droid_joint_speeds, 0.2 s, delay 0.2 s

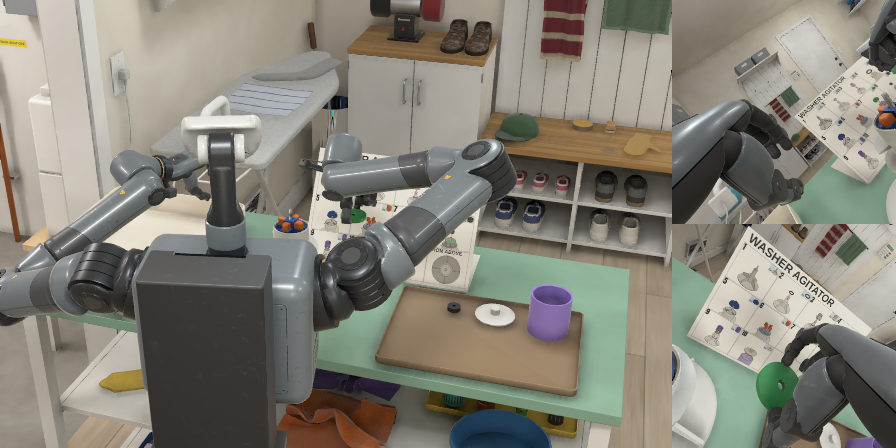R joints 113 77 -108 127 68 -70 98, 573 -181 240, 1 0 -100, 94 -35 1, 33, tips 17 13 111, 27 79 113, 6 45 63, -13 42 57. L joints 25 59 -14 126 57 -44 16, 604 143 286, 46 -36 -81, -64 50 -58, 36, tips 17 -20 123, 26 -73 124, 6 -73 124, -15 -73 121. Torso joints 611. Base. Camera -1220 -272 1161, 88 7 -46, 8 -100 1

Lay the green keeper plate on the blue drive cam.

[0.08, -0.34, 0.22, -0.19, 0.28, 0.26, -0.49, 0.82, 0.000, 0.000, 0.000, 0.000, 0.000, 0.000, 0.000, 0.000, 0.000, 0.000, 0.000, 0.000, -0.01, -0.01, -0.01, 0.00, -0.02, 0.00, 0.00, 0.63, 0.000, 0.000, 0.000, 0.000, 0.000, 0.000, 0.000, 0.000, 0.000, 0.000, 0.000, 0.000, 0.005, 0.000, 0.000, 0.00]
